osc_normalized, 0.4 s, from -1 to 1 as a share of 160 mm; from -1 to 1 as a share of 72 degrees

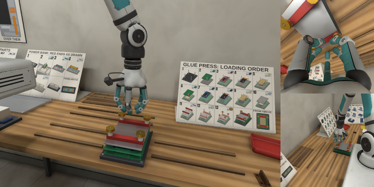R 329 -338 118, 0 0 -100, 100 4 0, 34, tips 0 -25 146, 24 -8 146, 15 20 146, -14 21 147, -24 -8 146. Base. Camera -199 -474 361, 93 19 -32, 21 -98 4

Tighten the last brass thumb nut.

[-0.002, 0.131, -0.005, 0.000, 0.002, 0.641, 0.57, 0.000, 0.000, 0.000, 0.000, 0.000, 0.000, 0.000, 0.000, 0.000, 0.000, 0.000, 0.000, 0.000, 0.000, 0.000, 0.000, 0.000, 0.000]
